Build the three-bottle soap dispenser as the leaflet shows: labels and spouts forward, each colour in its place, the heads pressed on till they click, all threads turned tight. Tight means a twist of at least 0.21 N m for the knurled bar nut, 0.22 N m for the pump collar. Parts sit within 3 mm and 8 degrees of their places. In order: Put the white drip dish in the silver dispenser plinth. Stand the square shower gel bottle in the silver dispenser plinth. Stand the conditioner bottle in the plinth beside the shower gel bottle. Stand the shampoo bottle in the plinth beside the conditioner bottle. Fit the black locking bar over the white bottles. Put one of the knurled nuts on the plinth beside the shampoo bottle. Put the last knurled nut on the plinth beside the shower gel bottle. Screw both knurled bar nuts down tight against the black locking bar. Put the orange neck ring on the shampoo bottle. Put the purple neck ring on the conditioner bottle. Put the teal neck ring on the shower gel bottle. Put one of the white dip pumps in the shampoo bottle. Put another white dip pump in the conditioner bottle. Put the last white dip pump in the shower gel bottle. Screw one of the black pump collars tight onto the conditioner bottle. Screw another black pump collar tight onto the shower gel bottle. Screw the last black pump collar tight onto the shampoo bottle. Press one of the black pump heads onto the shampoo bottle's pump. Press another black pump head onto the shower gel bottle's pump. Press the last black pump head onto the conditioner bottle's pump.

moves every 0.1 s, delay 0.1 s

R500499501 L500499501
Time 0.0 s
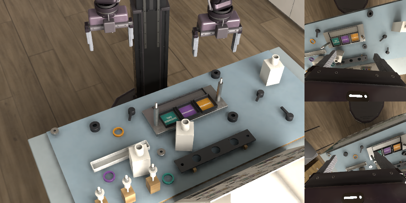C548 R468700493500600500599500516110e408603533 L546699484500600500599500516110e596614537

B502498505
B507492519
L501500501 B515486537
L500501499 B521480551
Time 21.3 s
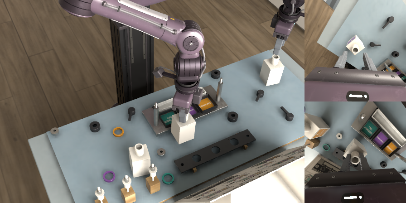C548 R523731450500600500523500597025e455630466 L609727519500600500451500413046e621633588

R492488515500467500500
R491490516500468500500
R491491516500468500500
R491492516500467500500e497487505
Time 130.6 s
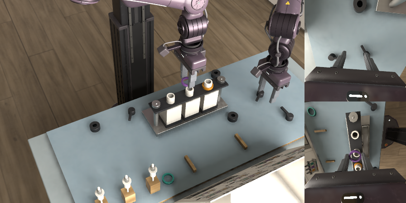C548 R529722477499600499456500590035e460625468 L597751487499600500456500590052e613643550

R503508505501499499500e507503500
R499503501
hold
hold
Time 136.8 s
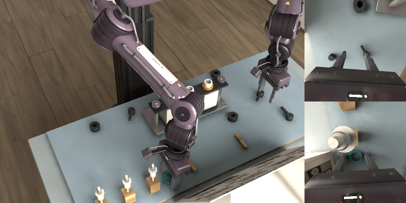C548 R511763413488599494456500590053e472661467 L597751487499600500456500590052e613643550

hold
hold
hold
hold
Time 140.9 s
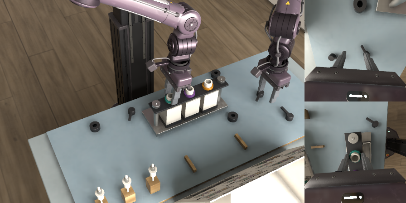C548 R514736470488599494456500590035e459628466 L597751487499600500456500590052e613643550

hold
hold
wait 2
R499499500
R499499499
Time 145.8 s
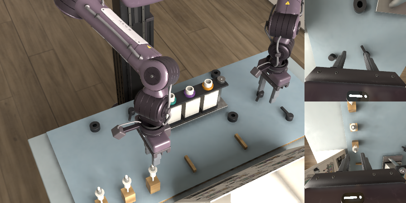C548 R499726406500600500456500590031e453634464 L597751487500600500456500590052e613643550

R500526502e507523496
R500522501
R498517502
R499511502
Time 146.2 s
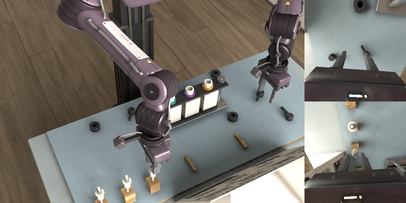C548 R499736406500600500456500590031e454641463 L597751487500600500456500590052e613643550

R499506503
hold
hold
R499499501500500500469
hold
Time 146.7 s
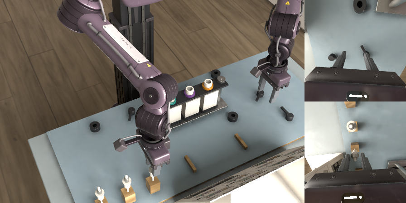C548 R499738406500600500456500590031e454642463 L597751487500600500456500590052e613643550

hold
hold
hold
hold
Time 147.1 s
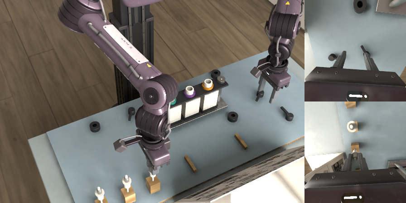C548 R499738406500600500456500590013e454642463 L597751487500600500456500590052e613643550

hold
hold
R499479502
R500459502
R501449505
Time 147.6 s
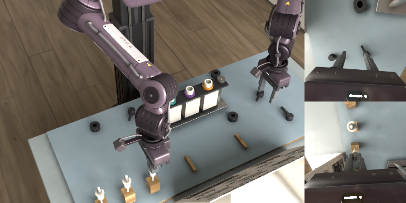C548 R499732406500600500456500590012e453638463 L597751487500600500456500590052e613643550

R503450511
R509455521
R516464531e501475508
R521475539e502476509
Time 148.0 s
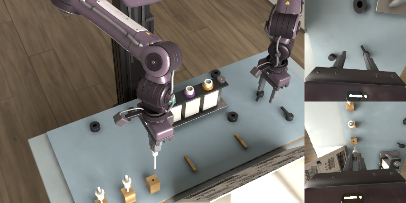C548 R503711412500600500456500590012e450626466 L597751487500600500456500590052e613643550

R524483544e504480508
R525488546e506484507
R525491546e506489506
R525492546e510490506
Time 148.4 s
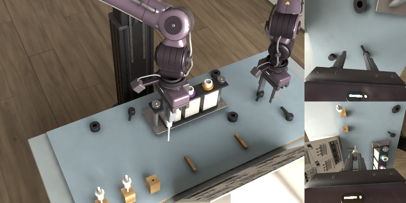C548 R513704431500600500456500590012e450618469 L597751487499600500456500590052e613643550

R525492546e514488508
R525492546e516490507
R525492547e517493506
R525492546e520489509
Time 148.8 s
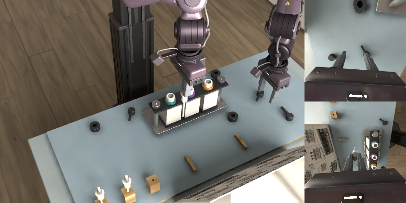C548 R525701451500600500456500590012e455613473 L597751487499600500456500590052e613643550

R525492546e522489511
R525492546
R524493545
R523495543
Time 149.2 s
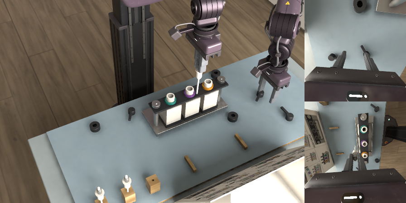C548 R537698471500600500456500590012e465610477 L597751487499600500456500590052e613643550

R520499538
R513508526
R506514514
R501510506
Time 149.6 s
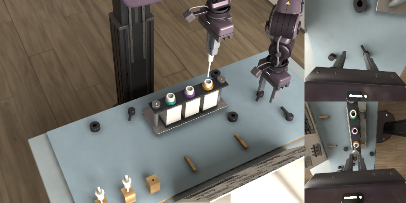C548 R545700485500600500456500590012e472612478 L597751487499600500456500590052e613643550

hold
hold
R498499501500499500500
hold
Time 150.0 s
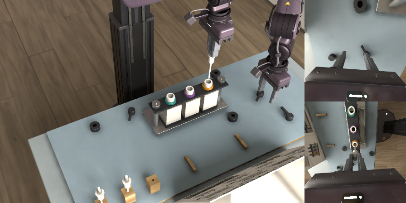C548 R545701485500600500456500590012e473612478 L597751487499600500456500590052e613643550

hold
hold
hold
R498500499
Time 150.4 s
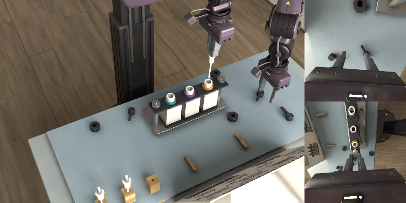C548 R545701485500600500456500590012e473612478 L597751487499600500456500590052e613643550

R497500499
hold
hold
hold
R499517501e505506498
